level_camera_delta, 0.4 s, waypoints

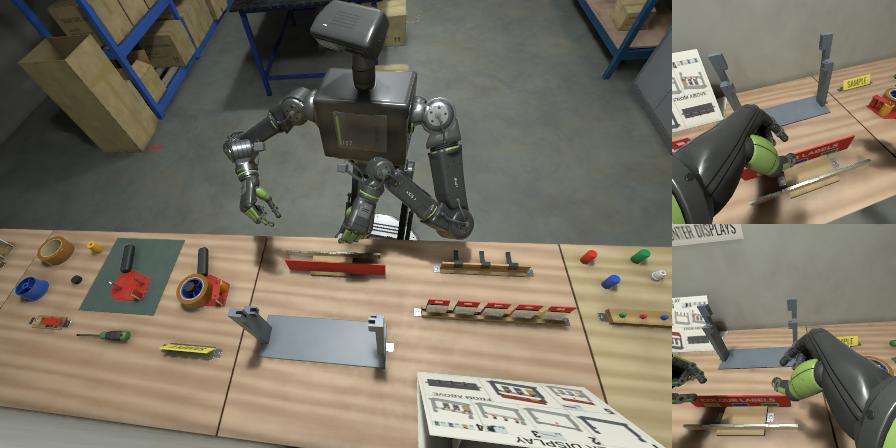R -280 754 539, 58 72 -38, -39 -16 -90, 11, tips 14 28 125, 15 65 126, 6 44 75, -10 40 66, -21 39 60. L -87 817 507, -52 85 -3, 8 8 99, 11, tips 14 -28 125, 15 -65 126, 6 -44 75, -10 -40 66, -21 -39 59. Base. Camera 1011, -11 83 55, 99 13 0

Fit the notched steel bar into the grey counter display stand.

R577627507525478534501t500500500i500500499m500500500r500500500l500500500 L511609529505498481500t500500500i500500500m500500500r500500500l500500500 B500500500
